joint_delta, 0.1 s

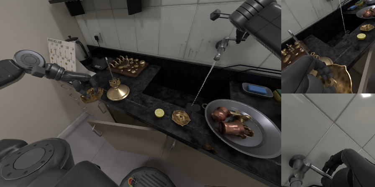R joints 109 4 -75 46 27 -75 63, 789 -107 271, 47 -19 -86, 79 -34 50, 9, tips 16 36 124, 24 61 126, 6 59 125, -10 42 56, -22 42 51. L joints 74 123 -61 119 133 -61 -23, 293 434 132, -9 -26 -96, -94 34 0, 16, tips 15 -31 124, 24 -61 125, 7 -62 125, -10 -43 56, -22 -42 51. Torso joints 183. Base. Head 30 38. Camera 150 45 446, 57 39 -72, 49 -87 -8

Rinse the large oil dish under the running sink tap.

R500499500500501500498501t500499500i500501500m500502500r500500500l500500500 L498498502499499499502485t503476491i497514494m500511495r500500500l500500500 B500500500
